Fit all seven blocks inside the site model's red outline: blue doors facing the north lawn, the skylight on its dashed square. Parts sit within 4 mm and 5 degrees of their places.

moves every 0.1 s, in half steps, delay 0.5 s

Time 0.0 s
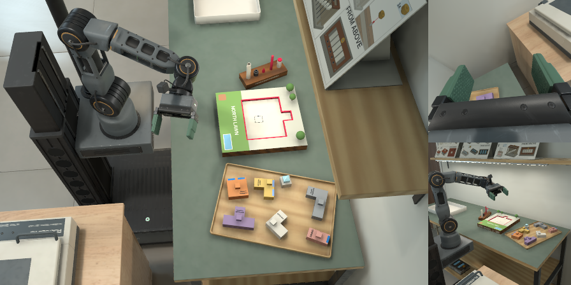C559 R462769416480528406404514525094e394739491

hold
B496500501
B485500505
B470500511
B456499516
B447499519
B442499520
B442499519
B446499519
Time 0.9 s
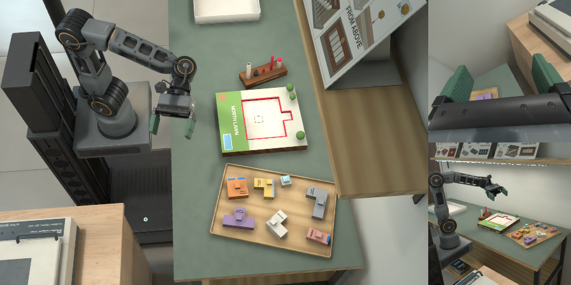C559 R457769417481528406404513523094e388739490

B455499516
B467500511
B482500505
B494500497
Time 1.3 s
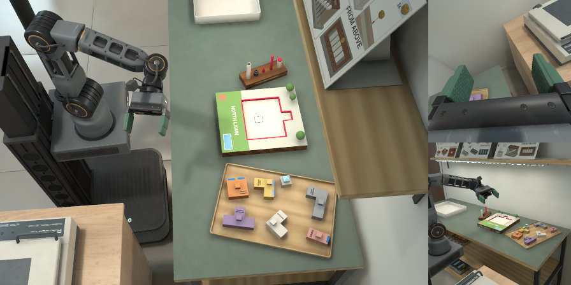C559 R437769419487528405403514518094e364739488

B500500485
B501500467
R499500498 B501500450
R499500498 B502500439
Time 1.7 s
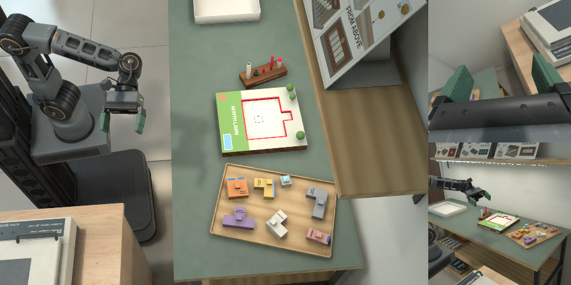C559 R424769419490528405402514514094e349739486

B502500432
B502500431
B502500434
B502500442
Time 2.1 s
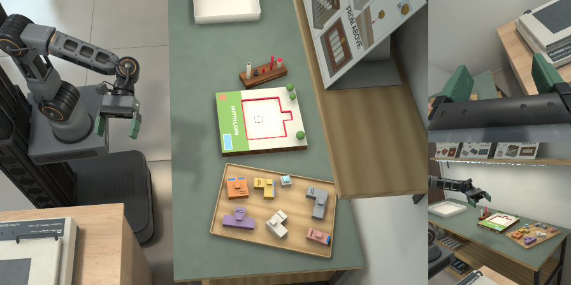C559 R419769413482528406404514523094e349739486

B501500453
B500500469
B500500487
R501500502
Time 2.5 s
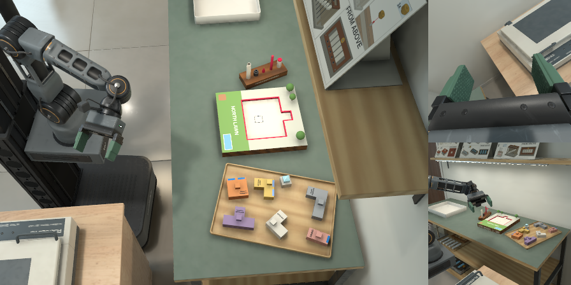C559 R406769400466528410409514539094e350739484

hold
hold
hold
hold
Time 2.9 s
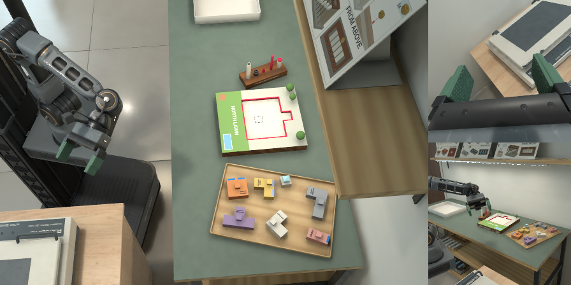C559 R395769392455528416415514550094e351739483

B503500502
B512500509
B526500521
B540501533
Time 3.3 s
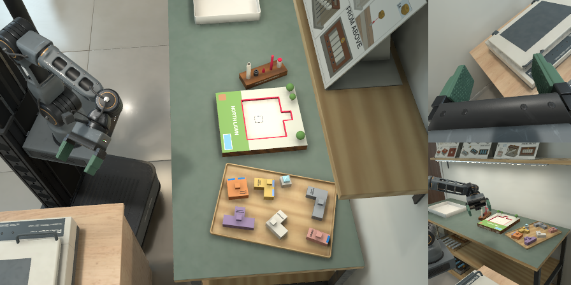C559 R396769393455528415414514550094e351739483

B550502542
R504500501 B557502546
B560503547
B558503546
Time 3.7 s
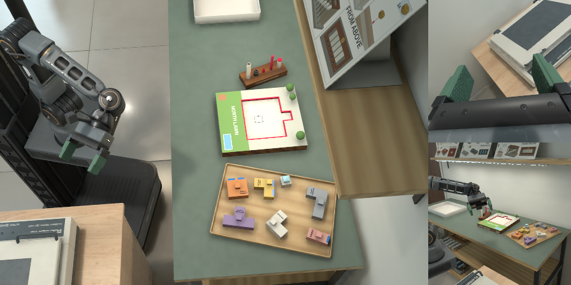C559 R400769393457528415414514548094e353739483

B552502542
B543501532
B531501523
B517500513
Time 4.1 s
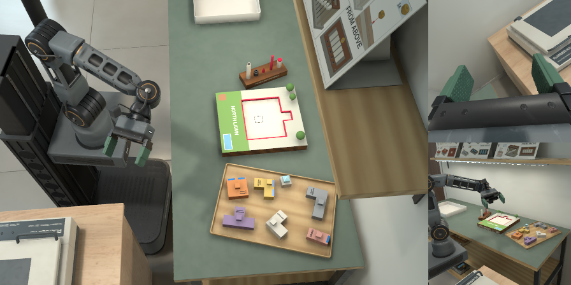C559 R433769397467528410408514537094e373739481

R496500499
hold
hold
hold
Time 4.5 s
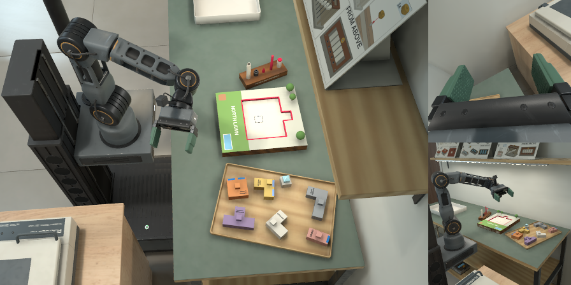C559 R464769406478528407405513526094e395739481

hold
R500502500500500500460
R506510502502498501460
R514522502504496501460
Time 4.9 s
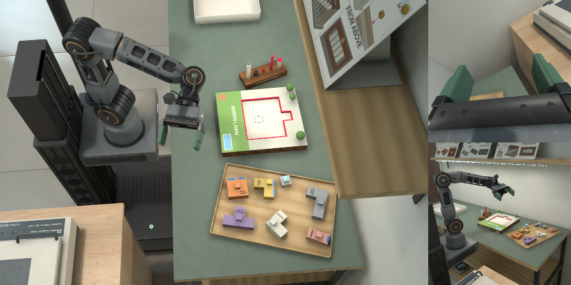C559 R467769407479528406404514525094e399739481

R526542505508494500460
R537560508510492501460
R547578509512490501500
R555590511516488500500
R557596511518486501500
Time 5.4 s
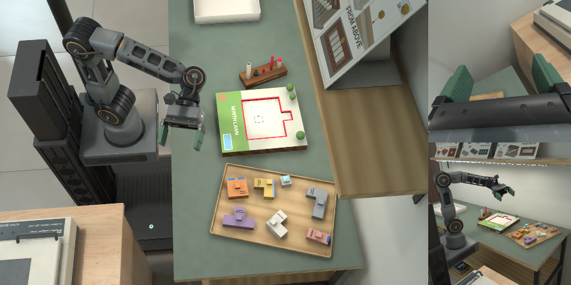C559 R467770407480529406404513525091e400739481

R557596511518486503500
R557596511518488503500
R557596511516488502500
R557596513516488502500
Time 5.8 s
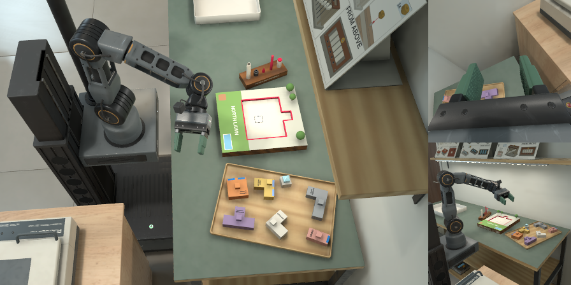C559 R476785408486537408402511519050e409739478

R557596513518486503500
R555596511518486503500
R553596510517486505500
R551596512515488504500
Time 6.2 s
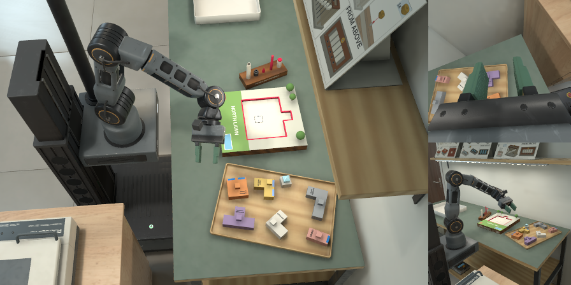C559 R487803410493547412401507512042e420740475

R549592511515488504500
R539582508514488502500
R527568507512490501500
R515546504508494502500
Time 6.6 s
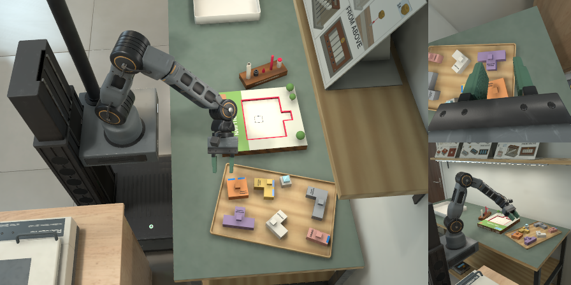C559 R500824413499557418400504504042e435745472

R508530502504496501500
R502514501502498501500
R500504500
hold
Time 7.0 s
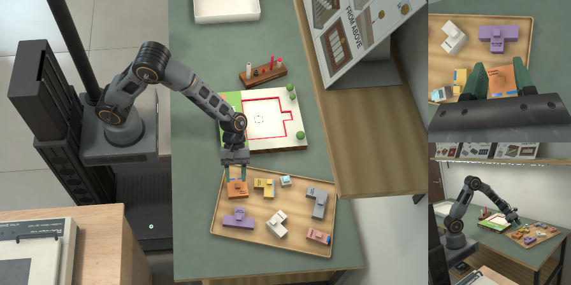C559 R510844415504566425400501495042e449753468

hold
R498512499
R496524501500498500500
R496532501
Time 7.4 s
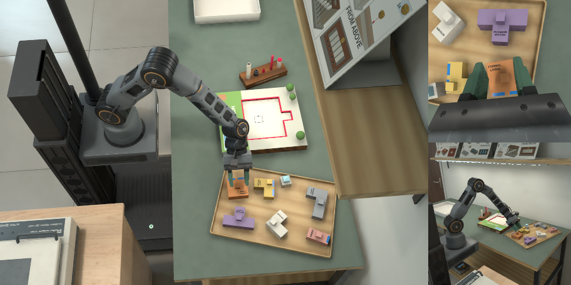C559 R512851416506569428400500492042e453756467

R498530501501498498500
R500522500
R498514499
hold
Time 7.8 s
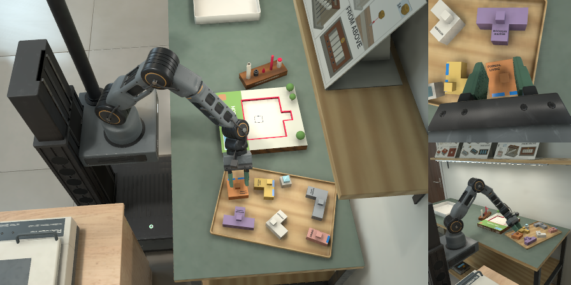C559 R512853416506569428400500492042e453756467

hold
hold
R500500500500500500460
R500500500500500500460
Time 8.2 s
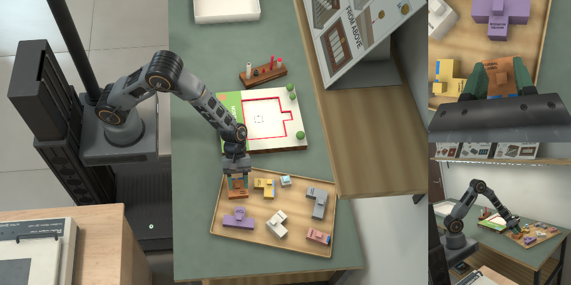C559 R511858416507569428400501491042e456759466

R500500500500500500460
hold
hold
R500500500500500500464
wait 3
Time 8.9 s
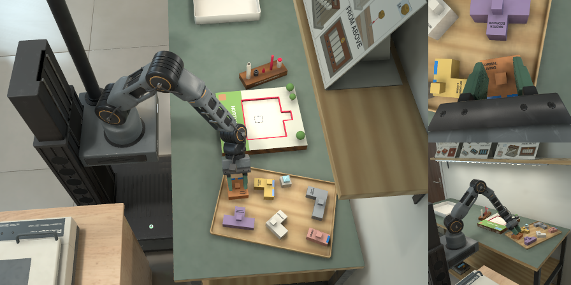C559 R511859416507569428400501491042e456759466

hold
hold
hold
R500488500
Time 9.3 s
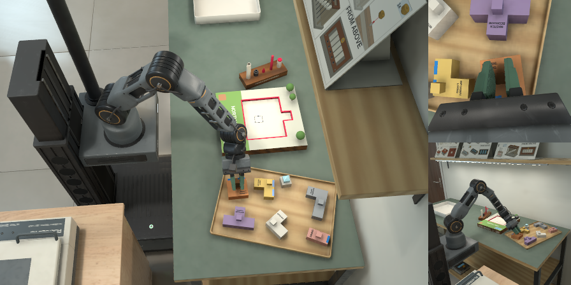C559 R511859416507569428400501491018e456759466

R502472501
R501450502500494500500
R505434505500488500500
R511430520501478498500
R521434537499468498500
R525448552498464499500
R528460559498462499500
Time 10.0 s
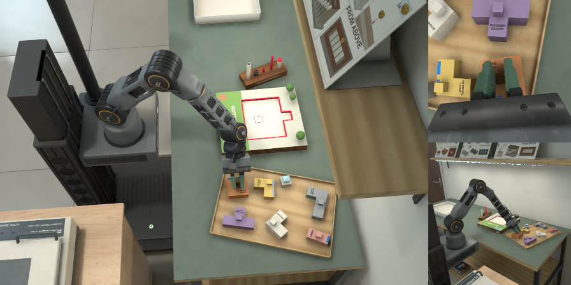C559 R511856416507569428400501491017e455758466

R528472566498462499500
R529480570500462500500
R528486574500462500500
R526490573500464500500
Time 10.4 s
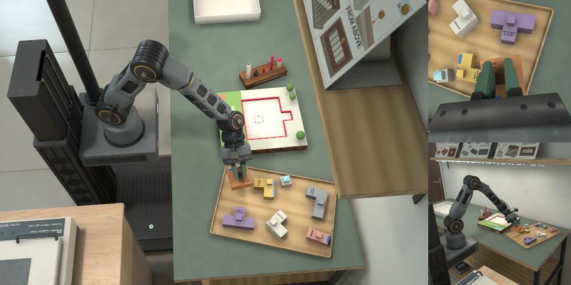C559 R514842420519569430403502475017e445750470

R525492575501464498500
R522496579501462498500
R522498580501462498500
R520498580501462498500
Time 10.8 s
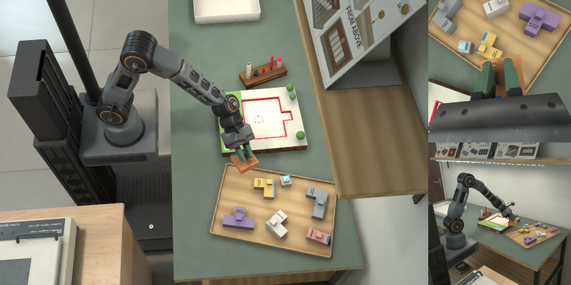C559 R520835434538568437414501449017e438746475

R518500579501462498500
R516500581501462498500
R515500583501462498500
R513500582502462499500
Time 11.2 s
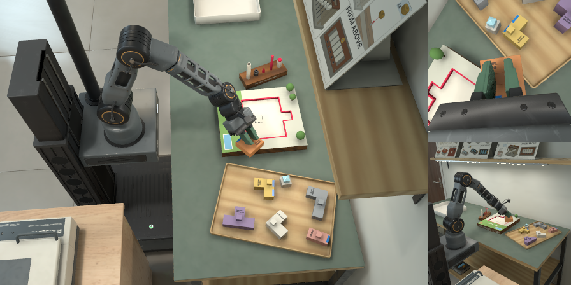C559 R526834453556567452434501425017e434744479

R511500584502462499500
R508500585501462498500
R506502586500464500500
R502506583499464502500
